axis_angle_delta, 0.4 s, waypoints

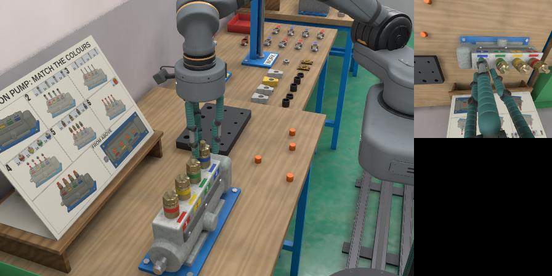R 481 191 942, 0 0 -100, -66 75 0, 37. Base. Camera 182 950 1512, 30 -78 -56, -94 -34 -3

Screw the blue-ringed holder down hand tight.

position: 0.0 0.0 0.0; rotation: 0.00 0.00 1.00 49.1
